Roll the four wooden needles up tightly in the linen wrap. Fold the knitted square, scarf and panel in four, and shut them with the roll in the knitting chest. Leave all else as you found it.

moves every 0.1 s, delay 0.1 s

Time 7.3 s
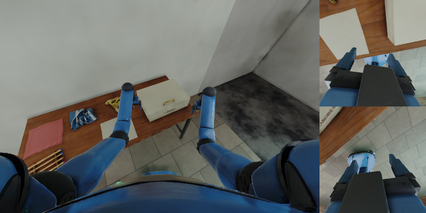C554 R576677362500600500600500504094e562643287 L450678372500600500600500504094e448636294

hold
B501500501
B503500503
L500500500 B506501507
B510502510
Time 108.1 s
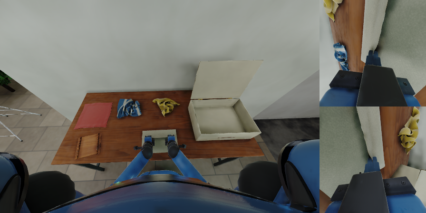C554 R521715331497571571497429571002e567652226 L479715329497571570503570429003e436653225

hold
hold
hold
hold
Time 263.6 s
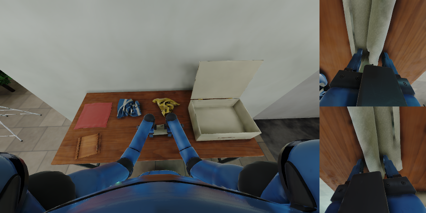C554 R520717340500600500495500600060e547652265 L483716338500600500504500400060e455651263

R500487499 L500487499
R500484499 L500484500
R500482500 L500482500
R500481500 L500481500
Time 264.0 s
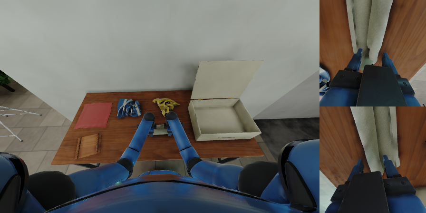C554 R520712340500600500495500600060e547652265 L483711338500600500504500400060e455651263

R500481500 L500481500
R500482500 L500482500
R500484500 L500484500
R500487500 L500487500
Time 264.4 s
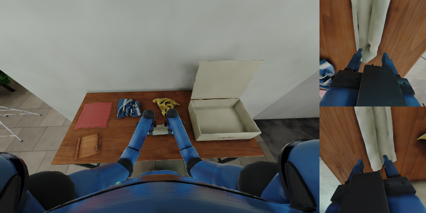C554 R520703340500600500495500600060e547652265 L483703338500600500504500400060e455651263

R500490500 L500490500
R500495500 L500495500
hold
hold
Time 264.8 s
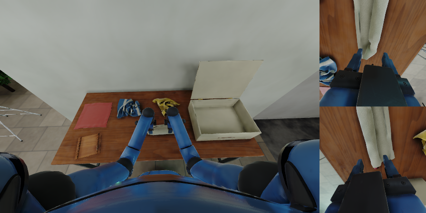C554 R520699340500600500495500600060e547651266 L483699338500600500504500400060e456650264

R501504507500500500493 L500504505500500500493
R502508515500500500479 L501509512500500500478
R503513524 L501514519
R503517531500500500471 L501518523500500500472
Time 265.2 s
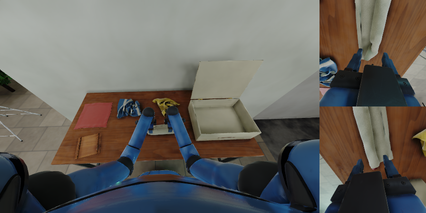C554 R521702345500600500495500600052e546650271 L483702342500600500504500400050e457649268

R503521530 L501523520
R503524524 L501526514
R502523513 L500522507
R501519504 L500516502
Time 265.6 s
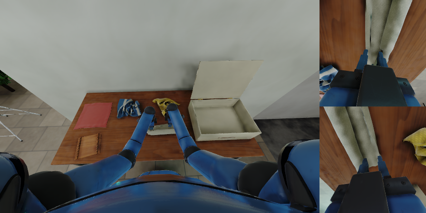C554 R522711356500600499495501600030e544646280 L483712349500600499504499400030e458646274

R500513499 L500511499
R500508499 L500507499
R500505500 L500505500
R500503501 L500504500
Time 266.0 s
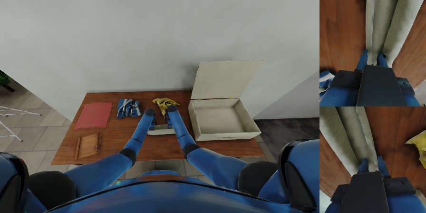C554 R522717357500600500495500600030e544646281 L483717350500600500504500400030e458646275

R500502500 L500502500
hold
R500501499 L500500499
hold
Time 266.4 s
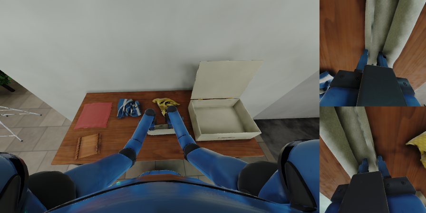C554 R522718357500600500495500600030e544646281 L483718350500600500504500400030e458646275

hold
hold
hold
L500501500
R500501500 L500502500
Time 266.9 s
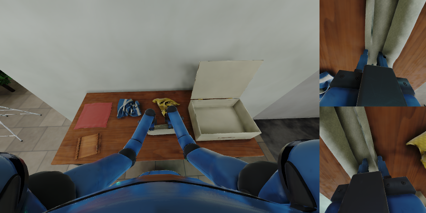C554 R522718357500600500495500600030e544646281 L483718350500600500504500400030e458646275

R500502500 L500503500
hold
R500503500
hold
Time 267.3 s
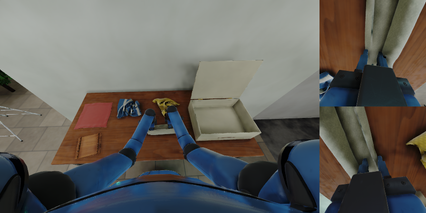C554 R522718357500600500495500600030e544646282 L483718350500600500504500400030e458646275

R500503500500500500495 L500503500500500500496
hold
hold
hold
hold
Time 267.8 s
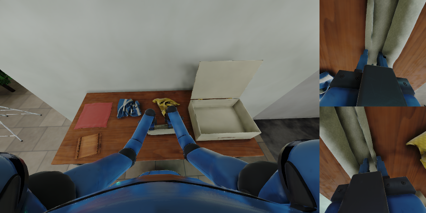C554 R522718357500600500495500600025e544646282 L483718350500600500504500400026e458646275

hold
R500503499500500500496 L500503499500500500496
R500503498
R500503497499500500496 L500503498500500500495
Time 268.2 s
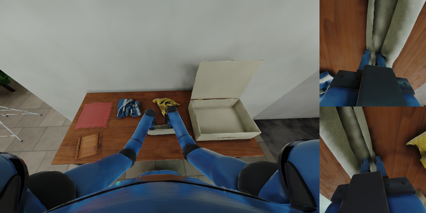C554 R522718357500600501495499600021e544646281 L483718350500600500504500400022e458646275

R500503497 L500503497
R500503497500500500496 L500503497499500501497
R500503496 L500503496
R501503496499500500496 L500503496500500500496
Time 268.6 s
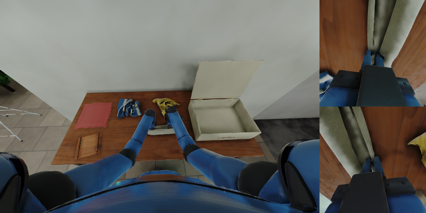C554 R522718356500600501495499600014e544647280 L484718349500600500504500400014e458647274

L500504496
R500504497499500500497 L499504496499499500497
R500504496 L499503496
R501504496500500500497 L500503497500500500497
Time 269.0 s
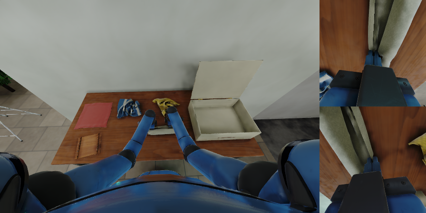C554 R522718355500600501495499600005e544647279 L484718348500600500505500400005e458647273

R501504496 L500503497
R501505495 L499504496
R501504495 L499504496499500501500
L500504496
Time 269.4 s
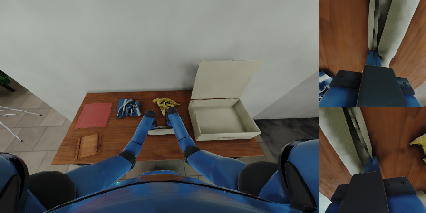C554 R522718354500600501495499600003e545647278 L484718347500600501504501400003e458648272

R501504497
R501504497 L499504497
hold
hold
